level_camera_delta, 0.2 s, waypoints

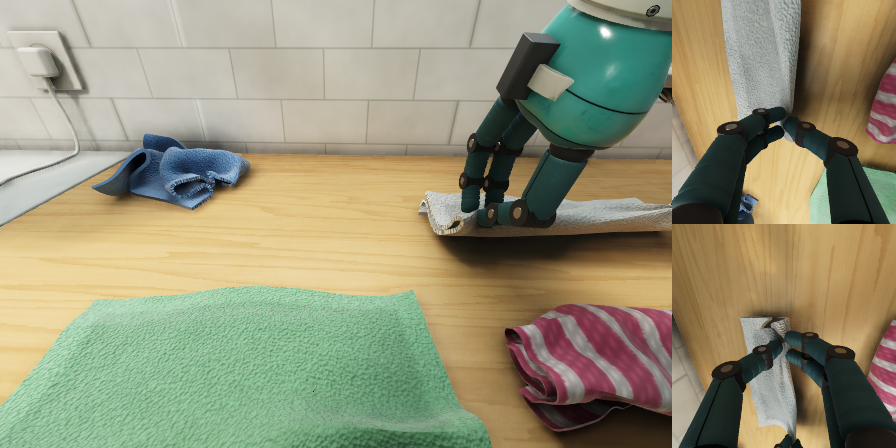R 337 128 229, 0 95 32, 0 32 -95, 1, tips 0 -10 146, 12 8 147, -12 8 147. L 136 127 224, -6 95 32, -2 32 -95, 0, tips 0 9 145, 12 -6 147, -12 -6 145. Base. Head 0 33. Camera 1063, 0 54 84, 100 0 0

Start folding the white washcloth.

R502512486501500500499t500516493i500489495m500488495 L500513486501500500500t500489495i500512494m500507497 B500500500
